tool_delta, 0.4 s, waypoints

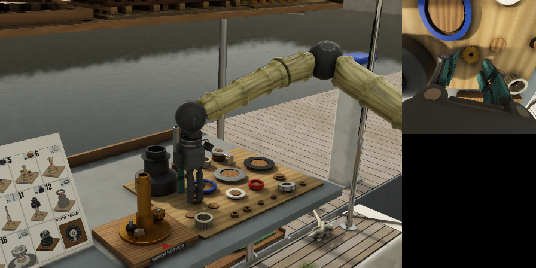R -23 636 1245, 0 100 0, 45 0 -89, 52. Camera 684, 0 34 94, 100 -1 0

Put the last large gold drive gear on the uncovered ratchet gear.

R501499516500500501500
